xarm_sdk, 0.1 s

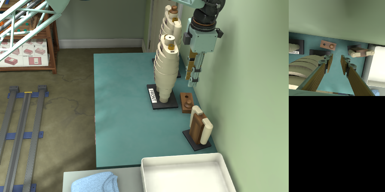R 992 -289 218, 0 0 -100, -63 -78 0, 35. Base. Camera 86 -809 1010, 57 48 -66, 68 -73 7
arm.set_servo_cartesian([991.5, -288.9, 218.1, 180.0, 0.3, -39.1])
arm.set_gripper_position(169)
base.move(0.0, 0.0, 0.0)

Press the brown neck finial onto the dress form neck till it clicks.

arm.set_servo_cartesian([1011.9, -283.9, 165.3, 180.2, -0.9, -38.6])
arm.set_gripper_position(167)
